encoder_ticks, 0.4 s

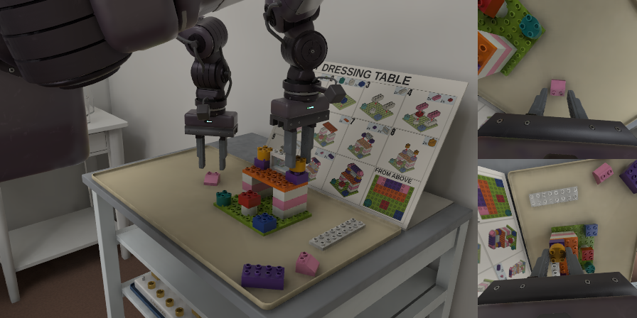R joints 107 15 -117 81 -70 20 68, 543 -72 121, 0 0 -100, -100 4 0, 30. L joints 106 28 -126 94 -61 11 13, 504 155 53, 0 0 -100, -62 79 0, 37. Torso joints 685. Base. Camera -60 -610 422, 60 72 -35, 77 -64 0
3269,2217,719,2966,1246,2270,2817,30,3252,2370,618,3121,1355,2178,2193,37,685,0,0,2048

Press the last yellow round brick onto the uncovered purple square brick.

3262,2216,716,2961,1251,2266,2815,0,3252,2369,618,3120,1355,2179,2193,37,685,0,0,2048
